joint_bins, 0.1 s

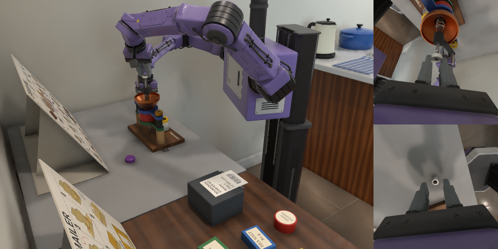R joints 102 56 72 112 -58 -96 -14, 469 -220 48, 0 0 -100, -99 -14 0, 33. L joints 140 18 52 86 10 -82 -49, 472 -10 273, -18 -46 -87, 93 -37 0, 20. Torso joints 648. Base. Camera 489 1142 613, -13 -89 -44, -99 16 -2

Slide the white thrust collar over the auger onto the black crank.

128 128 128 128 128 128 128 91 128 129 128 130 127 130 126 1 128 128 128 128
